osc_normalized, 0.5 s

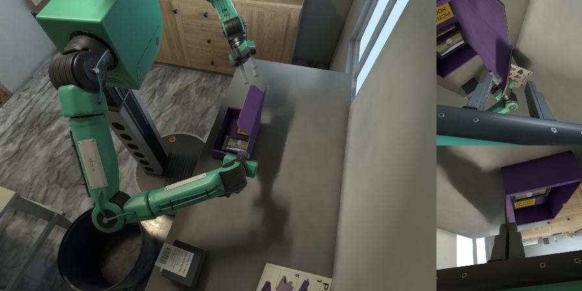R 524 -219 980, 6 72 -69, -99 11 3, 2. L 494 69 1095, 46 -76 -45, 64 -6 77, 50. Base. Camera 595 -663 1812, -19 49 -85, 97 22 -9

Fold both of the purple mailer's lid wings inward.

[0.000, 0.000, 0.000, 0.000, 0.000, 0.000, 1.00, 0.160, 0.200, -0.125, 0.063, 0.578, 0.009, 0.09, 0.000, 0.000, 0.000]
